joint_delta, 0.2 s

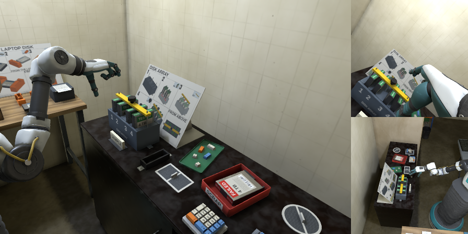R joints 17 30 125 3 -81 27, 512 -381 304, 43 -18 -88, 84 -27 47, 96, tips 15 -12 123, 24 105 125, 6 106 125, -10 40 66, -22 39 60. Torso joints 381. Base. Camera -210 -887 638, 84 26 -48, 32 -95 6

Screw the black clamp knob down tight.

R493514506515504506500t501501500i500502500m500500500r500500499l500500500 B500500500
